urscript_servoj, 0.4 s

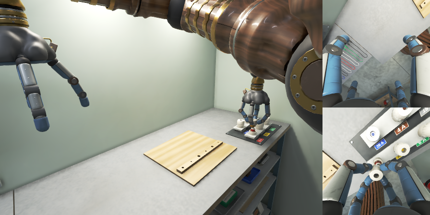R joints 89 109 -113 128 92 -60 -153, 448 -498 116, -1 0 -100, -99 -15 1, 37, tips 0 -28 177, 29 0 177, 0 28 177, -28 0 177. L joints -31 108 78 108 -111 -95 10, 578 453 391, 0 0 -100, 0 -100 0, 195, tips 0 110 179, 110 0 179, 0 -110 179, -110 0 179. Torso joints 318. Base. Camera 95 468 501, 74 -61 -30, -65 -76 -5
servoj([1.5487, 1.9006, -1.9800, 2.2356, 1.5983, -1.0533, -2.6771]) # right
rq_move(207) # right
set_thumb([0.000, -0.028, 0.177]) # right
set_index([0.029, 0.000, 0.177]) # right
set_middle([0.000, 0.028, 0.177]) # right
set_ring([-0.028, 0.000, 0.177]) # right
servoj([-0.5404, 1.8922, 1.3675, 1.8836, -1.9390, -1.6568, 0.1782]) # left
rq_move(0) # left
set_thumb([0.000, 0.110, 0.179]) # left
set_index([0.110, 0.000, 0.179]) # left
set_middle([0.000, -0.110, 0.179]) # left
set_ring([-0.110, 0.000, 0.179]) # left
set_torso([0.318])
set_base([0.000, 0.000, 0.0000])

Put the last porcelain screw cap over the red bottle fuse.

servoj([1.5576, 1.9018, -1.9853, 2.2309, 1.5879, -1.0547, -2.7274]) # right
rq_move(226) # right
set_thumb([0.000, -0.019, 0.173]) # right
set_index([0.015, 0.000, 0.171]) # right
set_middle([0.000, 0.015, 0.171]) # right
set_ring([-0.014, -0.001, 0.171]) # right
servoj([-0.5408, 1.8919, 1.3674, 1.8844, -1.9386, -1.6561, 0.1778]) # left
set_base([0.000, 0.000, -0.0001])
